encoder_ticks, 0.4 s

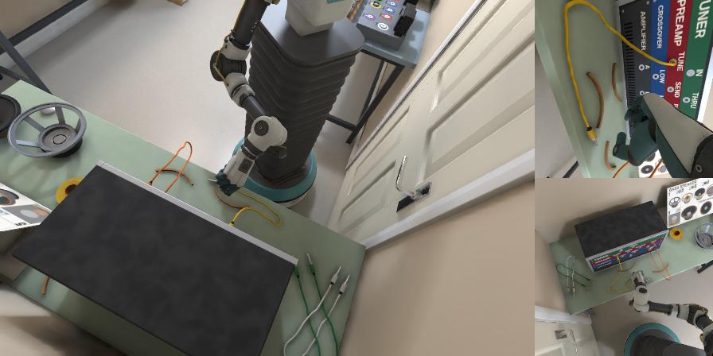R joints -10 24 103 -26 -86 25, 302 -490 879, -41 -51 -76, 83 -56 -7, 13, tips 18 27 106, 17 67 107, 7 43 74, -10 40 66, -21 39 59. Torso joints 427. Base. Camera 656 -627 1632, -35 32 -88, 48 87 12
1931,2320,3224,1753,1075,2334,13,18,27,106,17,67,107,7,43,74,-10,40,66,-21,39,59,427,0,0,2048

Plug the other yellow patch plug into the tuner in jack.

1915,2293,3167,1700,1069,2491,13,17,27,107,17,68,108,7,43,75,-10,40,66,-21,39,59,427,0,0,2048
